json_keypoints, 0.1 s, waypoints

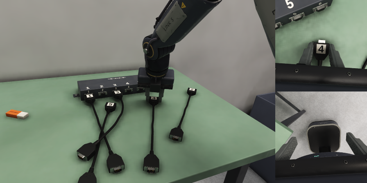R 445 6 222, 0 0 -100, 0 -100 0, 110. L 415 582 17, 36 11 -93, 31 -95 1, 33. Camera -190 401 346, 83 34 -44, 40 -92 5
{"right": {"points": [445.3, 5.7, 342.1, 445.1, 70.6, 222.0, 445.1, -59.4, 222.1]}, "left": {"points": [371.4, 569.1, 128.5, 422.8, 556.7, 17.6, 406.6, 606.9, 17.1]}}

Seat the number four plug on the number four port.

{"right": {"points": [445.4, 5.5, 342.0, 445.2, 70.5, 222.0, 445.3, -59.5, 222.0]}, "left": {"points": [371.4, 569.0, 148.5, 421.1, 561.9, 37.6, 408.3, 601.6, 37.1]}}
